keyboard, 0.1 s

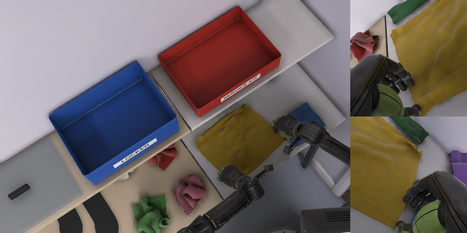R 244 1900 668, -1 100 1, -66 -2 75, 32, tips 15 23 125, 21 70 126, 4 70 125, -13 70 122, -27 73 109. L 45 1898 489, -2 100 1, 67 1 -74, 32, tips 15 -23 124, 21 -70 126, 4 -70 125, -13 -70 122, -28 -73 109. Base. Camera 1932, -9 92 37, 100 10 0

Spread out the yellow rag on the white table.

R> a1 f3 w1 l1 L> f3 x1
